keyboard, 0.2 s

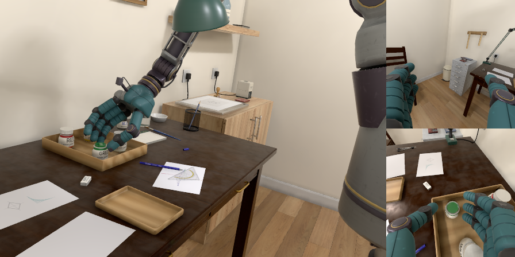R -259 378 1062, -48 70 -53, -74 0 67, 73, tips 0 -53 232, 37 49 234, 0 49 234, -37 49 234. L 329 247 172, -98 7 -18, -19 -11 98, 202, tips 0 120 232, 37 -117 234, 0 -117 234, -37 -117 234. Camera 460, 3 27 96, 99 -12 0

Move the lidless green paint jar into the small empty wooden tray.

R> f2
